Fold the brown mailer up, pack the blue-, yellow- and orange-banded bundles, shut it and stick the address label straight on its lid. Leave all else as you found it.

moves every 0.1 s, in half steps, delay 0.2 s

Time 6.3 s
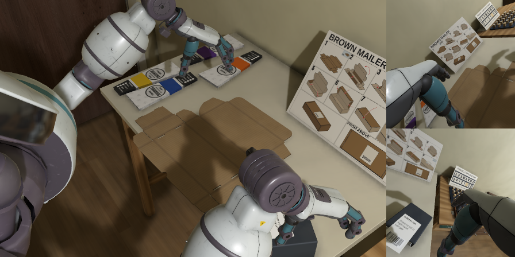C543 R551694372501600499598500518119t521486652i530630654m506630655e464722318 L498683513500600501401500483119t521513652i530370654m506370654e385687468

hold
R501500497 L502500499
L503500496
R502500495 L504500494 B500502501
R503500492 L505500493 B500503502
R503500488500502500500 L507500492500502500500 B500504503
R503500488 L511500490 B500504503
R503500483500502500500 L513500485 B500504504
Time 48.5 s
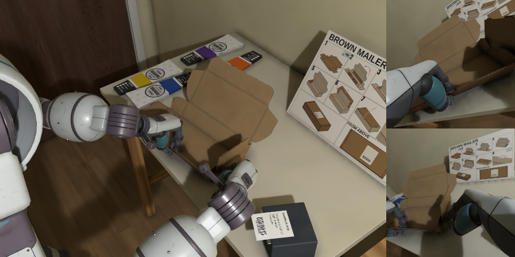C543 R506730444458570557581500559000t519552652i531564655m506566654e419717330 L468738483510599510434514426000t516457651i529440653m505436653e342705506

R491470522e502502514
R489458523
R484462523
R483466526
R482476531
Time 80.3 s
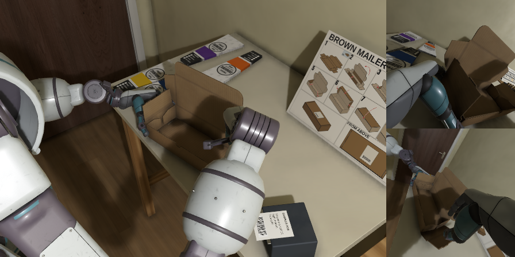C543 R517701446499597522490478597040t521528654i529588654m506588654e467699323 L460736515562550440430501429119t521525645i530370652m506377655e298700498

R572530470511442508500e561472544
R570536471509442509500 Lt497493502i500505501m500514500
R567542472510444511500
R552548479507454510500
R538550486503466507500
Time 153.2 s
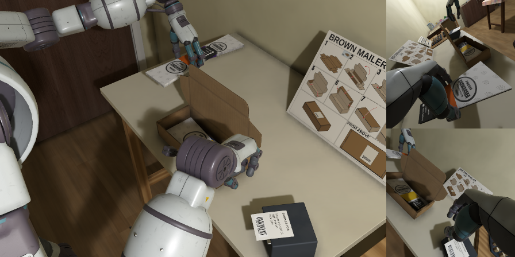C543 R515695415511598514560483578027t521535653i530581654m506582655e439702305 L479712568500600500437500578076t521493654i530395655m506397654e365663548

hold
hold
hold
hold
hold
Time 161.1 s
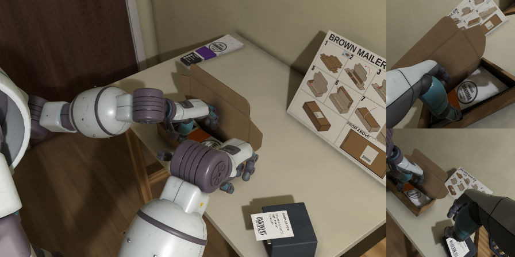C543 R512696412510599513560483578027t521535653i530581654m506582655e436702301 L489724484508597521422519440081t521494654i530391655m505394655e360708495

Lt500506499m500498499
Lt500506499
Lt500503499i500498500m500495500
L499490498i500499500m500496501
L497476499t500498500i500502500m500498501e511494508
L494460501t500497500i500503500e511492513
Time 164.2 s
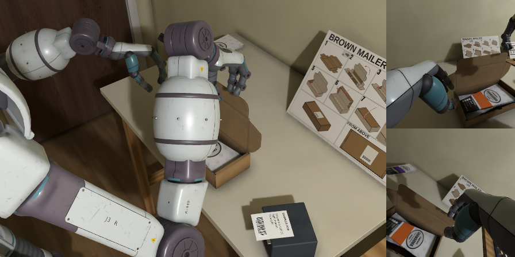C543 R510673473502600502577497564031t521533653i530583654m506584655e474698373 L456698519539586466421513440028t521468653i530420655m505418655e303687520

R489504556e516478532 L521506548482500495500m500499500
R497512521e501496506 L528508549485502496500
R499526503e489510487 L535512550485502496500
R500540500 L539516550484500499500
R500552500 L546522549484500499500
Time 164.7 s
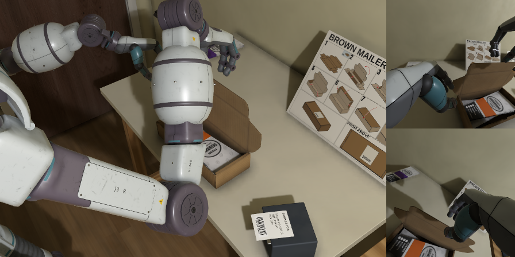C543 R505674494500600499580500560031t521533653i530583654m506584655e477692390 L460700531542578453420507440026t521465653i530419655m506419654e304684524

R502552499 L548518546487500500500
R502534499 L534512528491500500500
hold
hold
L497500499
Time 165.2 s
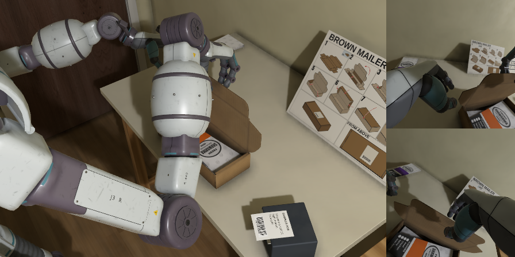C543 R505685494500600500580500560031t521533653i530583654m506584655e473697384 L470704542542571443420500440026t521465653i530419655m506418654e317686527

hold
hold
hold
R500500500
L500500500
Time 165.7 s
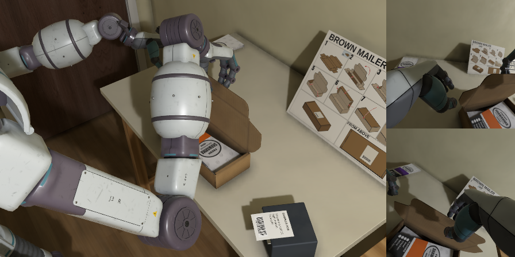C543 R505685494500600500580500561031t521533653i530583654m506584655e473697384 L470704542542571443420500440026t521465653i530419655m506419654e317686526

hold
hold
hold
Rt500504500i500497500m500496500
Rt500505500i500496500m500495500
R500502500t500505500i500495500m500495500
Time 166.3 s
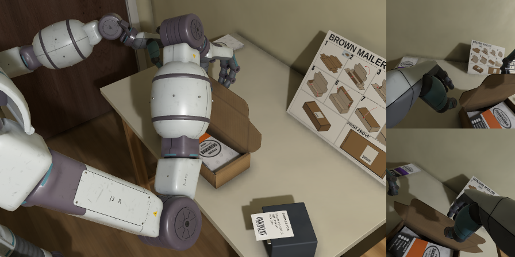C543 R505685494500600500580500561030t521533653i530583654m506584655e473697384 L470704542542571443420500440026t521465653i530419655m506418654e317686526

Rt500504500i500495500m500495500
Rt500504500i500495500m499495500
Rt500504500i500495500m499495500
Rt500504500i500495500m500495500
Rt500504500i500495500m500494500
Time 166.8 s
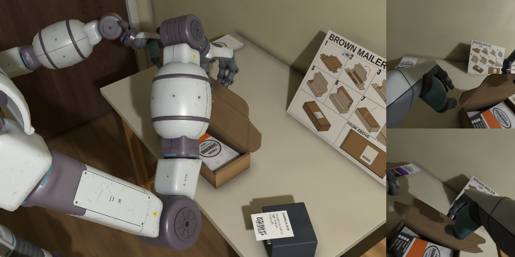C543 R505685494500600500580500561016t522540653i530576655m506575655e473697384 L470704542542571443420500440026t521465653i530419655m506419654e317686526

Rt500504500i500495500m500494500
Rt500504500i500495500m500494500
Rt500504500i500495500m500495500
Rt500504500i500495500
Rt500503499i500498499m500498499
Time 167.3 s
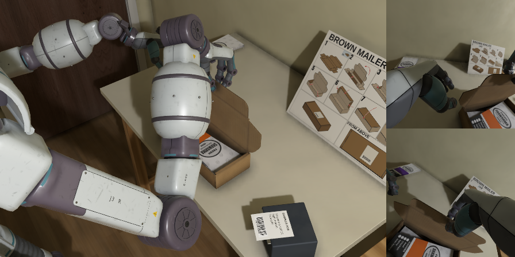C543 R505685494500600500580500561002t522545653i530568655m506567655e473697384 L470704542542571444420500440026t521465653i530419655m506419654e317686526

R500500500t501509497i499495498m501497498
Rt501515494i499492496m501495497
Rt501516494i499491496
Rt501516495i500490496m500493497
hold
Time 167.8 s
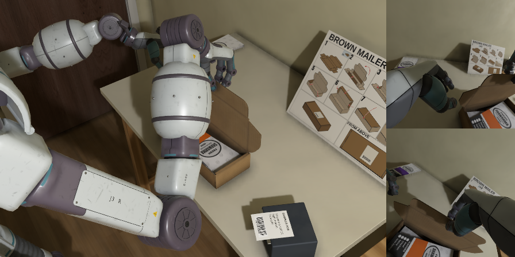C543 R505685494500600500580500561000t522547653i529566654m506566655e473697384 L470704542542571443420500440026t521465653i530419655m506418654e317686526

hold
R498498501
R498496501
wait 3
R492500493514502482500
R484500485528502462500
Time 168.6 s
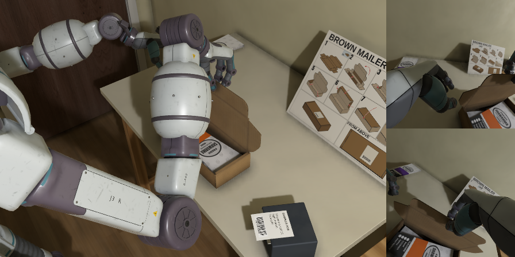C543 R505685494500600500580500561000t522548653i530566654m506566655e473697384 L470704542542571443420500440026t521465653i530419655m506419654e317686526

R477504480537500451500
R475502481538500451500 L499498498
R476506483538500451500e452536390
R477510484538500451500e446532393
R479516484538500451500e437530397
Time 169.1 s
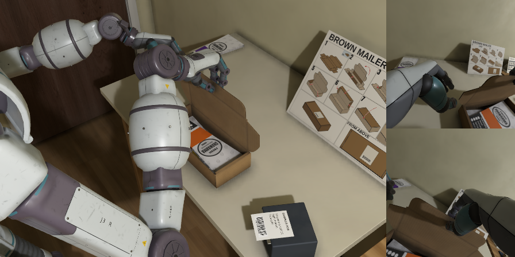C543 R502685492532591524573460555000t522548653i530566655m506566655e466704367 L470704542543571444420500440026t521465653i530419655m506419654e317686526

R479520484538500451500e426530407
R482524486537500451500e423526422
R486526489534500455500e425522441
R489528492529500459500e435518458
R492532497526500466500
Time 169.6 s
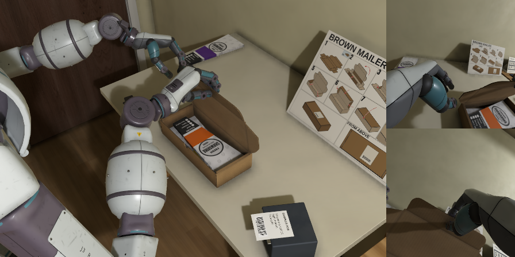C543 R499687489564560548548420536000t522548653i530568655m505567656e451712344 L470704542543571444420500440026t521465653i530419655m506419654e317686527

R498536501520500473500t502514495m501491495
R502538504516498477500
R504544505512500483500
R503548505509500487500
R503548505507500488500
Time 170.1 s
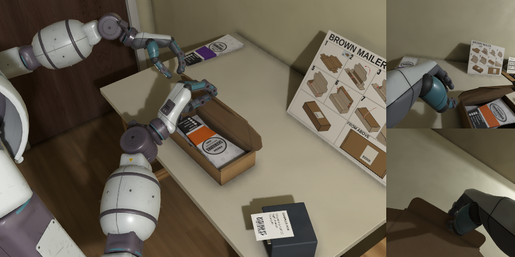C543 R498691488575533557526405519000t521551652i531569655m506569656e440714338 L470704541543571444420500440026t521465653i530419655m506419654e317686526

R500546504506500490500
R499534503504500494500
R496520502t502513495m500490496
R496506500497498504500
R495494498495498507500
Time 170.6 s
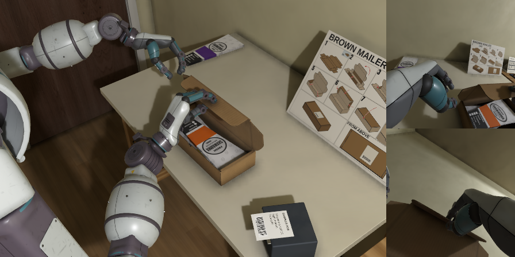C543 R497697488578521559517402513000t521549653i530569655m506569656e442714337 L470704542542571444420500440026t521465653i530419655m506419654e317686526

R495480498492500511500
R494472496491500513500
R495480498494500510500
R496492500
hold
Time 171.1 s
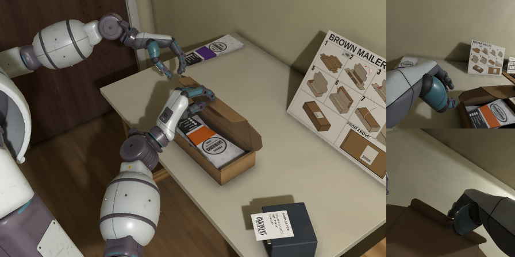C543 R496693487576530558524404518000t521549652i530567655m505567655e439714336 L470704542542571443420500440026t521465653i530419655m506418654e317686527

R499500498
hold
R499496498497500504500t501507497i499495498m501496498
R499486498494500510500t499500500i499500500m500499500
R496478497491500513500t500499500i500501500m500501500
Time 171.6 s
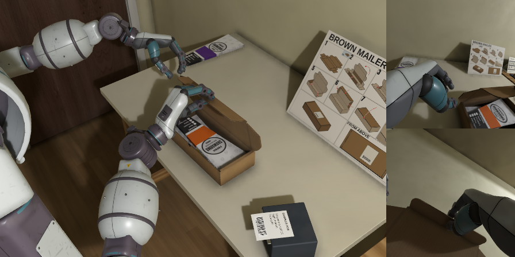C543 R496693487576531558524405518000t521549652i530567655m505567656e439715336 L470704542543571444420500440026t521465653i530419655m506419654e317686527

R495472494489500514500
R488470488486500518500t501500500i501501500m500501500
R482464477485500520500t500500499m500502500
R479464466484500521500t500496500i500505500m500505500
R479464452483500524500t500490500i500508499m500509499
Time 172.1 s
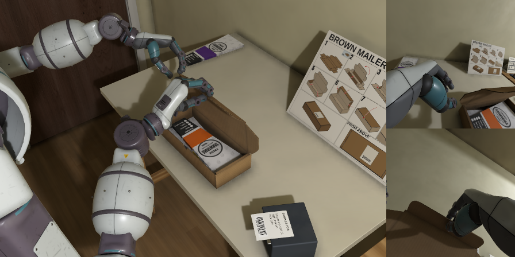C543 R494687485571545554536411527002t521547653i530569655m505569656e437715336 L470704542543571443420500440026t521465653i530419655m506419654e317686527

R491472449482500527500t500489501i499510500m501510499
R510482451482498527500t500493501m501507499
R537492451487492528500e569464458
R564498443494486534500i500501500e593438425
R576500428501482539500e583424396
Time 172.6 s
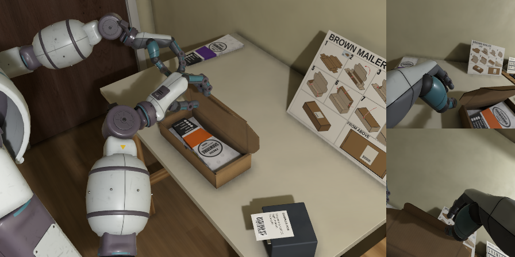C543 R492681473559566547553425540023t521536653i530579655m506580655e442713332 L470704542543571443420500440026t521465653i530419655m506419654e317686526

R572500414505478542500m500499500e549424379
R560504407507476543500e520428375
R556500413511478541500e529410375
R558504421511478541500e534400386
R557504433508480540500e543392404
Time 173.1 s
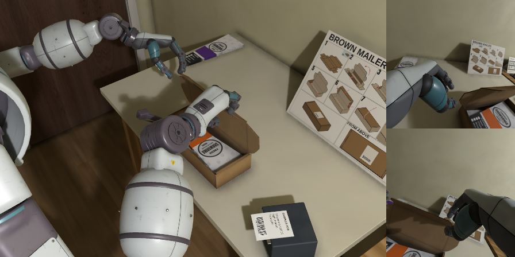C543 R507682454524580556568445549024t521536653i530580655m506580654e457696307 L470704542543571444420500440026t521465653i530419655m506418654e317686526

R549508445506482539500
R544512466503486539500
R541522480499490536500
R545532496499492534500
R552542506498494532500
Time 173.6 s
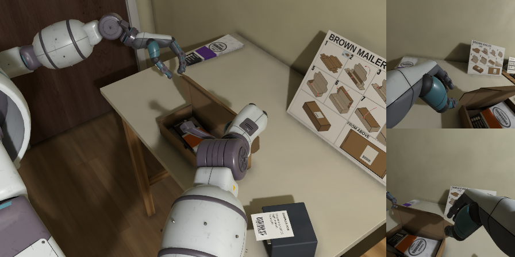C543 R518683441491579561574464557023t521536653i530580655m506579654e469668284 L470704542543571444420500440026t521465653i530419655m506418654e317686526

R558550514497496530500
R563558521495498531500
R563564530494500529500
R562566537493502528500
R543550530495502518500
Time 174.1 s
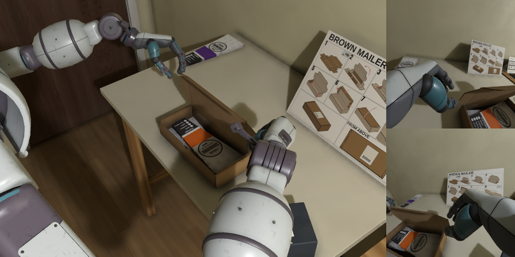C543 R532695443464573558579490561023t521536653i530580655m506579654e481661289 L470704542542571444420500440026t521465653i530419655m506419654e317686526

R521522516497502508500
hold
hold
hold
hold
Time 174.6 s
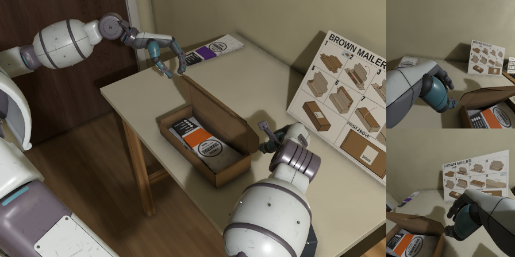C543 R539702448457570557580500561023t521536653i530580655m506579654e485668301 L470704542542571444420500440026t521465653i530419655m506418654e317686527

hold
R503504501
hold
hold
hold
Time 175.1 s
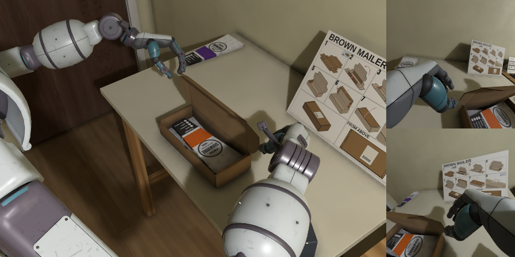C543 R539703448457570557580500560023t521536653i530580655m506579654e485668301 L470704542542571443420500440026t521465653i530419655m506419654e317686526

R492500511 L509500487
R484500521500502500500 L517500476
R479500526 L523500469499502498500
R481500525 L524500471
R479500526503502501500 L525500468
R477502526 L523500469500502500500
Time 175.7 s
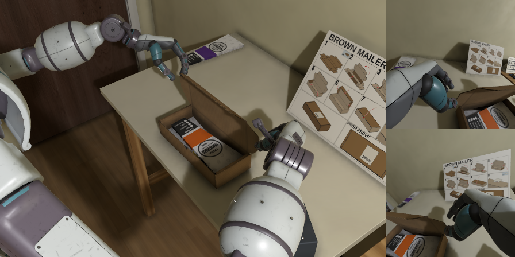C543 R536703451458570557580500560023t521536653i530580655m506579654e485670303 L473704538542570443420500440026t521465653i530419655m506419654e319687526

R477502526 L523500469
R481500525500502500500 L522500472499502498500
R488500517 L516500481
hold
hold
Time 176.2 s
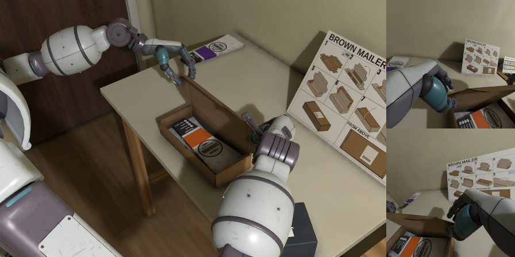C543 R531703458458570558581500559023t521536653i530580655m506579654e484673306 L479704530542570442419500442026t521465653i530419655m506419654e325690523

hold
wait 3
R497500499 L497500499
hold
hold
hold
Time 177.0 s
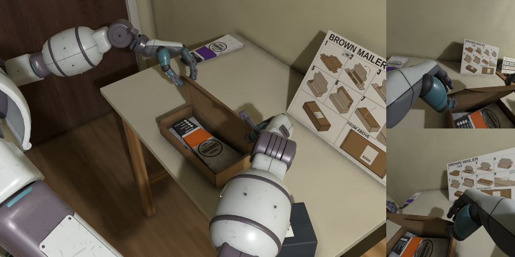C543 R530703458458570558581500558023t521536653i530580655m506579654e484674307 L480704529542570442419501442026t521465653i530419655m506419654e325691523

hold
R500500500500502500500t500504500i500496500m500497500 L500500500498498501500t500496500i500504500m500503500
R500498500500504500500t500506500i500494500m500495500 L500498500498496501500t500494500i500506500m500504500
Ri500494500m500495500 Li500506500
Rt500505500i500494500m500495500 L500500500t500495500i500506500m500504501
R500502500t500505500i500494500m500495500 Lt500495500i500506500m500504501
